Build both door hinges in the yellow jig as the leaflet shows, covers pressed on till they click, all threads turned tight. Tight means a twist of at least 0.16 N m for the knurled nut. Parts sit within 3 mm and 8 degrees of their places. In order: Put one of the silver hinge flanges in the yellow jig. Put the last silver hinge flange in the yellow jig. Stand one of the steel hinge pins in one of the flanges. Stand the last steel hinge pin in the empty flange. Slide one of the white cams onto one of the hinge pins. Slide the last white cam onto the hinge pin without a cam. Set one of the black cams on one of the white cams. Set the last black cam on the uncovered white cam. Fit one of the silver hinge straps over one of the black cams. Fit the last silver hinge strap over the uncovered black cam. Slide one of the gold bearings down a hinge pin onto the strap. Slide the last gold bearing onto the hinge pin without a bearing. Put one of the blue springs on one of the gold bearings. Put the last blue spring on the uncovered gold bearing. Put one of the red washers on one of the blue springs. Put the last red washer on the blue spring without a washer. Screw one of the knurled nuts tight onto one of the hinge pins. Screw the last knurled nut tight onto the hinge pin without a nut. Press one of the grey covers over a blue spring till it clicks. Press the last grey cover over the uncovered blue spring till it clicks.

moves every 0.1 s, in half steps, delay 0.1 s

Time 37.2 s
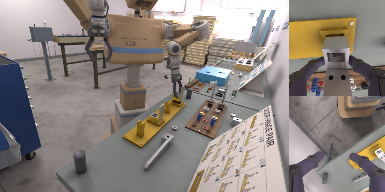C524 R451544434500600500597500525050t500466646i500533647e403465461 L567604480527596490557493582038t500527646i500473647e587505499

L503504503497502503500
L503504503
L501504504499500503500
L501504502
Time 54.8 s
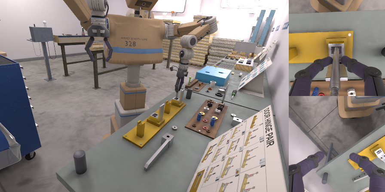C524 R451544434500600500597500525050t500466646i500533647e403465461 L565596482496600501557501582018t500517646i500483646e602496511

hold
hold
L499498503
L488494510
L478486517
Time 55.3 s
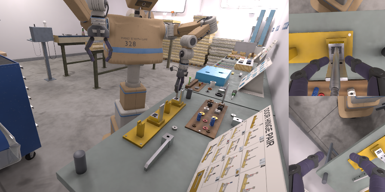C524 R451544434500600500597500525050t500466646i500533647e403465461 L565596482496600501557501582030t500523646i500477646e602496511

L478474517
L483462514e490468503
L490442509e495456512
L495424506
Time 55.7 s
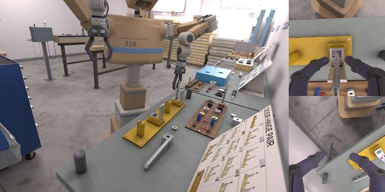C524 R451544434500600500597500525050t500466646i500533647e403465461 L561592485496600501557501582030t500523646i500477646e600492511

L501414504
L507410502
L517418501500494500500
L527432500502486499500
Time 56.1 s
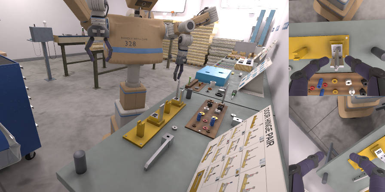C524 R451544434500600500597500525050t500466646i500533647e403465461 L561575486496600501557501582030t500523646i500477646e601482517

L540450500502478499500
L552462498502474499500e515482533
L563480499501468497500
L572492496501464497500
